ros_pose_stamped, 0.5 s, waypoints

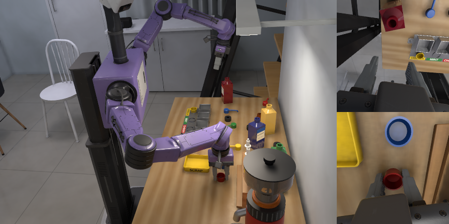R 450 -323 19, -1 0 -100, 100 0 -1, 35. L 496 321 233, -21 6 -98, -25 -97 0, 54. Base. Camera 370 -1279 905, -9 86 -51, 99 5 -10
right_pose: {position: {x: 0.4501, y: -0.3229, z: 0.0193}, orientation: {x: -0.706, y: -0.709, z: 0.003, w: 0.002}}
right_gripper: {position: 0.0354}
left_pose: {position: {x: 0.4959, y: 0.3211, z: 0.2328}, orientation: {x: -0.986, y: 0.127, z: 0.110, w: 0.014}}
left_gripper: {position: 0.0540}
base: {forward: 0.0000, left: 0.0000, turn_left: 0.000}

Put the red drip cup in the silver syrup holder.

right_pose: {position: {x: 0.4397, y: -0.2901, z: 0.0539}, orientation: {x: -0.754, y: -0.657, z: 0.001, w: 0.000}}
right_gripper: {position: 0.0325}
left_pose: {position: {x: 0.4958, y: 0.3212, z: 0.2331}, orientation: {x: -0.986, y: 0.127, z: 0.110, w: 0.014}}
base: {forward: 0.0002, left: 0.0000, turn_left: 0.000}
